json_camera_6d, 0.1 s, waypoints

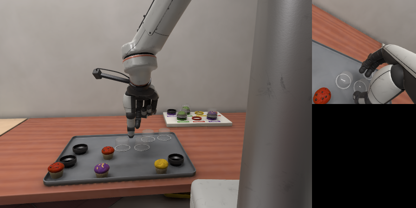R -82 82 754, -9 95 31, 4 -31 95, 53, tips 21 29 176, 34 104 178, 9 104 178, -14 57 94, -30 55 84. Base. Camera 1143, 0 -97 -22
{"arm": {"position": [-0.082, 0.082, 0.754], "rotation": [-0.995, -0.098, 0.009, 0.039, -0.309, 0.950], "gripper": 0.053, "thumb": [0.021, 0.029, 0.176], "index": [0.034, 0.104, 0.178], "middle": [0.009, 0.104, 0.178], "ring": [-0.014, 0.057, 0.094], "little": [-0.030, 0.055, 0.084]}, "base": [0.000, 0.000, 0.000]}

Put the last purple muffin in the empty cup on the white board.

{"arm": {"position": [-0.103, 0.094, 0.705], "rotation": [-0.995, -0.095, 0.027, 0.054, -0.299, 0.953], "gripper": 0.053, "thumb": [0.022, 0.028, 0.176], "index": [0.034, 0.104, 0.178], "middle": [0.009, 0.103, 0.178], "ring": [-0.014, 0.057, 0.093], "little": [-0.030, 0.055, 0.084]}, "base": [0.000, 0.000, 0.000]}
